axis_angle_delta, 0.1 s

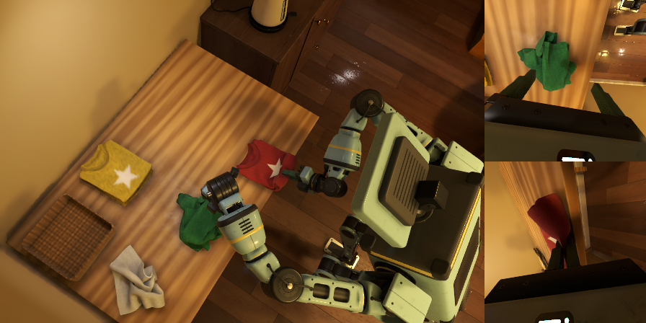R 526 -12 29, 82 0 -58, -58 0 -82, 7. L 650 282 189, 0 1 -100, -99 15 0, 108. Base. Camera 516 583 1412, 12 -36 -92, -85 -53 10

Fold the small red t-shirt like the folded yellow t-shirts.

right position: -0.1 0.0 -0.1; rotation: -0.06 -1.00 0.00 0.7; gripper: 0.6
left position: -0.3 -0.3 0.0; rotation: -0.18 -0.97 -0.19 1.3
base: 0.0 0.0 0.0
